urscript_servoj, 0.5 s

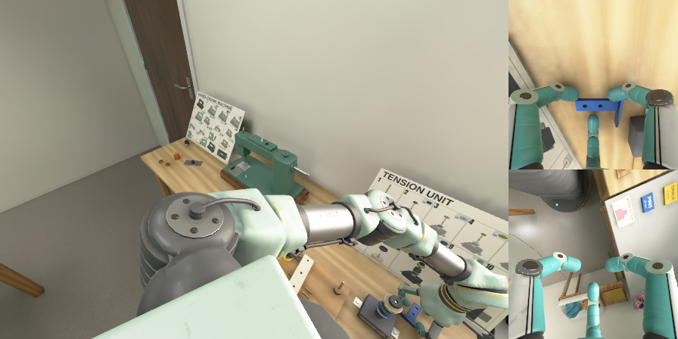R joints 146 73 -122 132 -105 120 -134, 304 -349 397, 0 0 -100, 86 -51 0, 40, tips 0 -28 133, 24 14 133, -24 14 133. L joints 71 2 -107 51 -118 79 -108, 560 26 2, -1 5 -100, -75 -66 -2, 46, tips 0 31 133, 27 -15 133, -27 -16 133. Torso joints 463. Base. Head 65 41. Camera 62 74 708, 32 69 -65, 90 -43 0
servoj([2.5549, 1.2822, -2.1233, 2.3122, -1.8366, 2.0979, -2.3389]) # right
rq_move(183) # right
set_thumb([0.000, -0.028, 0.133]) # right
set_index([0.024, 0.014, 0.133]) # right
set_middle([-0.024, 0.014, 0.133]) # right
servoj([1.2432, 0.0271, -1.8762, 0.8829, -2.0530, 1.3760, -1.8770]) # left
rq_move(172) # left
set_thumb([0.000, 0.031, 0.133]) # left
set_index([0.027, -0.015, 0.133]) # left
set_middle([-0.027, -0.016, 0.133]) # left
set_torso([0.463])
set_base([0.000, 0.000, 0.0000])
set_head([1.1275, 0.7114])

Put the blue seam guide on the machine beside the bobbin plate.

set_middle([-0.025, 0.014, 0.132]) # right
servoj([1.2379, 0.0235, -1.8764, 0.8728, -2.0532, 1.3706, -1.8806]) # left
rq_move(190) # left
set_thumb([0.000, 0.026, 0.133]) # left
set_index([0.023, -0.013, 0.132]) # left
set_middle([-0.022, -0.013, 0.133]) # left
set_base([0.000, 0.000, -0.0002])
